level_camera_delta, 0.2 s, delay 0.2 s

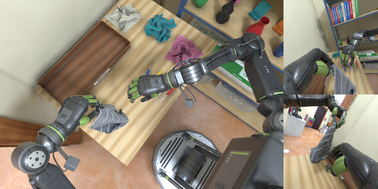R -8 723 168, -45 86 -22, -87 -48 -8, 30, tips 15 24 124, 21 69 125, 4 69 125, -13 70 122, -27 72 109. L -128 593 109, 45 86 24, -22 37 -90, 0, tips 15 -43 123, 20 -55 125, 5 -49 124, -13 -47 122, -28 -50 109. Base. Camera 933, 1 97 25, 100 -1 0

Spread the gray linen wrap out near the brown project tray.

R483503498492496494496t500505499i500498500m500499500r500498500l500498500 L500500500t501489496i500507498m499502499r500499500l500500500 B500500500
